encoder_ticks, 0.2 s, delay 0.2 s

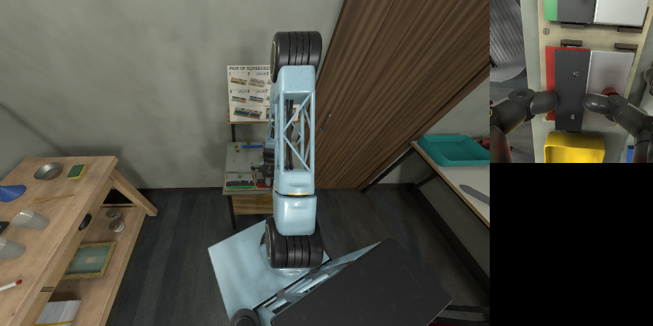R joints 25 42 -2 131 9 9 -11, 465 -197 41, -4 3 -100, 92 -40 -5, 28, tips 0 -28 158, 30 95 176, 0 23 160, -30 94 176. Torso joints 610. Camera 9 170 935, 57 -27 -78, -43 -90 0
2330,2528,2031,3542,2152,2154,1917,28,0,-28,158,30,95,176,0,23,160,-30,94,176,610

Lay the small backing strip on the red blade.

2331,2531,2032,3541,2152,2151,1917,14,0,-28,158,30,95,176,0,22,159,-30,94,177,610
